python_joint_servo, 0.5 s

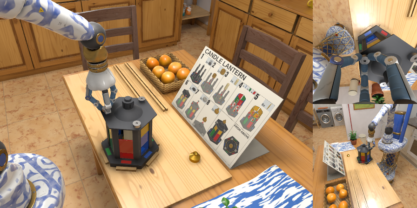R joints -38 13 -37 117 6 51 55, 442 20 202, 3 -5 -100, 54 -84 6, 18, tips 0 -16 144, 14 8 145, -16 8 146. Torso joints 499. Base. Camera -13 -537 763, 63 48 -61, 62 -78 3
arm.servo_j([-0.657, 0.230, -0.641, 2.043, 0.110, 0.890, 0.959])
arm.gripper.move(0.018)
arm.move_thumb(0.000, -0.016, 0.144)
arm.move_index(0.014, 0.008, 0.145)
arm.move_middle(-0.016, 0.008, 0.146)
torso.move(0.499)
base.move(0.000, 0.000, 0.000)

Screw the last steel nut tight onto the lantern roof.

arm.servo_j([-0.802, 0.254, -0.814, 2.048, 0.168, 0.890, 1.992])
arm.gripper.move(0.003)
arm.move_thumb(0.000, 0.001, 0.135)
arm.move_index(-0.013, -0.001, 0.128)
arm.move_middle(0.011, -0.007, 0.127)
